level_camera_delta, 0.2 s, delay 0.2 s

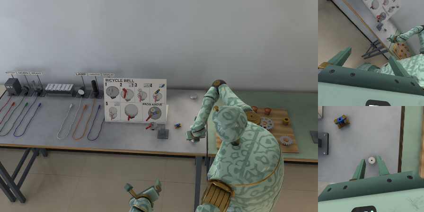R 136 1399 1218, -7 89 45, 99 1 14, 33. L -115 1123 698, 2 59 80, 87 -40 27, 110. Base. Camera 1433, -4 67 74, 100 5 0

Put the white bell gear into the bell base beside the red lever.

R500510505500500500500 L500500500 B500500500
